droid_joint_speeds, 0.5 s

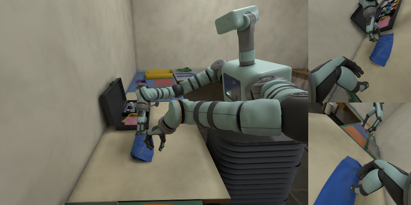R joints 70 20 -39 70 94 -85 -7, 579 36 82, 0 0 -100, 20 98 0, 23, tips 13 22 104, 17 57 105, 3 57 105. L joints 84 91 -79 121 86 -49 47, 505 260 151, 0 0 -100, -89 45 0, 22, tips 13 -22 104, 17 -57 105, 4 -57 105. Torso joints 186. Base. Camera 491 771 548, 2 -93 -38, -100 -1 -4

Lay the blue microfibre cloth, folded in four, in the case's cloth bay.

[0.04, -0.10, 0.01, -0.19, 0.21, -0.13, -0.39, 0.72, 0.000, 0.000, 0.000, 0.000, 0.000, 0.000, 0.000, 0.000, 0.000, -0.03, 0.25, 0.02, 0.18, 0.15, 0.09, -0.24, 0.73, 0.000, 0.000, 0.000, 0.000, 0.000, 0.000, 0.000, 0.000, 0.000, 0.000, 0.000, 0.000, 0.000]
